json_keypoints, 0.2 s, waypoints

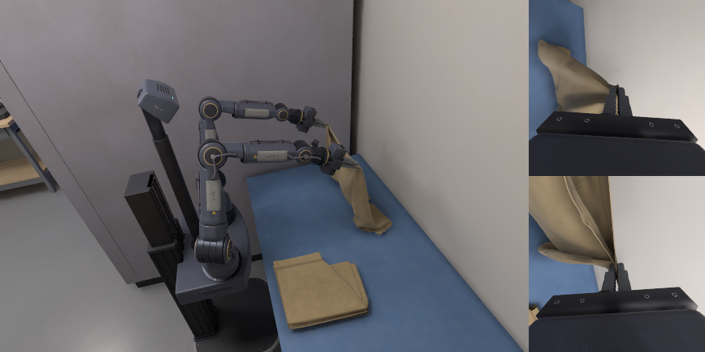R 634 -68 364, 88 0 -47, 47 0 88, 4. L 635 281 365, 88 0 -48, 48 0 88, 3. Base. Camera 234 -966 1049, 5 81 -58, 98 -17 -14
{"right": {"points": [528.9, -68.4, 421.1, 628.8, -68.4, 353.6, 640.1, -68.5, 374.6]}, "left": {"points": [530.1, 281.3, 422.6, 641.1, 280.8, 375.5, 629.8, 280.8, 354.9]}, "base": [0.0, 0.0, 0.000]}

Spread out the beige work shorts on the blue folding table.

{"right": {"points": [497.5, -69.0, 396.1, 592.7, -69.6, 322.0, 606.3, -69.5, 344.1]}, "left": {"points": [498.8, 281.4, 397.0, 607.4, 281.1, 344.4, 594.2, 281.2, 323.2]}, "base": [0.0, -0.1, 0.000]}
